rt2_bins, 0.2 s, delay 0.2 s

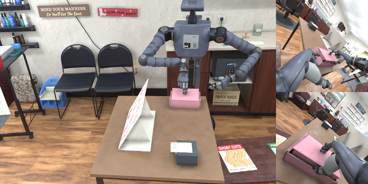R 486 2 889, 21 2 -98, 97 11 21, 56, tips 15 10 125, 23 81 126, 6 82 125, -10 41 62, -22 40 56. L 390 185 925, -5 -98 -18, -99 3 11, 72, tips 15 12 123, 15 -106 124, 6 -44 75, -10 -40 66, -21 -39 60. Base. Camera 2126 163 1828, -83 -27 -49, -27 96 -6

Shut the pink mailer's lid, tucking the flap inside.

0 128 128 128 128 128 128 156 128 131 127 128 126 128 128 126 128 128 129 127 129 129 127 128 128 128 128 128 128 64 128 128 128 128 128 128 128 128 128 128 128 128 128 128 128 128 128 128
